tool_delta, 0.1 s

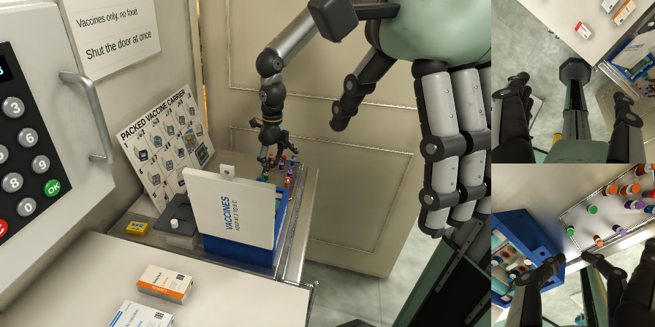R 87 532 773, 4 100 -3, 70 0 72, 24, tips 0 -21 145, 23 103 129, 0 20 147, -23 101 131. L 127 139 219, 0 100 0, -31 0 95, 126, tips 0 76 145, 23 -74 147, 0 -74 147, -23 -74 147. Base. Camera 665, 0 57 82, 100 -1 0

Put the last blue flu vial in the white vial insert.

R513557501495502497501t500500500i500500500m500500500r500502498 L500500500500500500500 B500500500
